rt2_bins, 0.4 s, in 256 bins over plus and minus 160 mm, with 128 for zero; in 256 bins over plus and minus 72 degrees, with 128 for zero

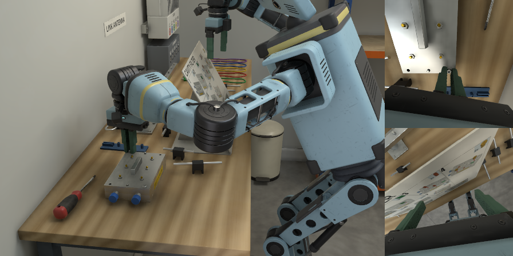R 379 52 1134, 0 0 -100, 0 -100 0, 110. L 467 493 936, 0 -1 -100, 100 6 0, 9. Base. Camera -149 1353 1468, 40 -82 -41, -90 -43 -1

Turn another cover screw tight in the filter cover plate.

0 128 128 128 128 128 128 0 128 128 128 128 128 38 254 128 128 128
